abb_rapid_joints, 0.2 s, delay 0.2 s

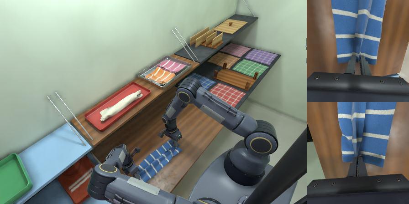R joints -16 74 -26 86 17 41 -95, 450 -139 23, -27 8 -96, 96 -3 -27, 3. L joints 18 75 23 75 -49 59 -63, 490 171 24, -28 -6 -96, -96 6 27, 12. Torso joints 590. Base. Camera 53 343 1013, 55 -48 -69, -72 -69 -10
T_ROB_R: MoveAbsJ [-15.8,73.6,-25.7,85.6,17.0,41.5,-95.3], vmax, fine, tool0;
T_ROB_R: g_MoveTo 2.8;
T_ROB_L: MoveAbsJ [18.5,74.7,23.2,75.2,-49.4,59.3,-63.0], vmax, fine, tool0;
T_ROB_L: g_MoveTo 11.9;
Set_torso [589.6];
Set_base [0.0,0.0,0.0];

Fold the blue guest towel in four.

T_ROB_R: MoveAbsJ [-15.8,73.7,-25.7,85.4,17.0,41.7,-95.2], vmax, fine, tool0;
T_ROB_R: g_MoveTo 17.8;
T_ROB_L: MoveAbsJ [18.3,74.7,23.2,75.0,-49.3,59.5,-63.0], vmax, fine, tool0;
T_ROB_L: g_MoveTo 17.4;
Set_base [0.0,0.2,0.0];
